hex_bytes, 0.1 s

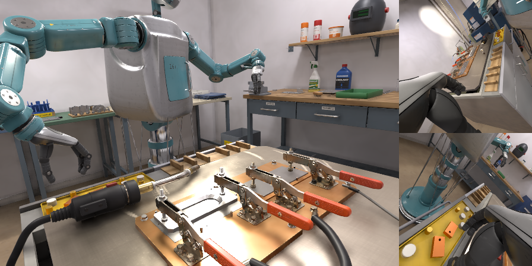R -365 240 604, 0 100 0, 71 0 71, 58, tips 15 10 124, 21 83 125, 4 83 125. L 286 115 1279, -3 98 -17, 16 18 97, 96, tips 15 12 123, 21 -106 124, 4 -106 125. Base. Camera 1119, -1 24 97, 100 6 0

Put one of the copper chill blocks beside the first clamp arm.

83381086D7FA7FC691648800800800800800800800800800800800800800800800000800800800800800800800800800800800800
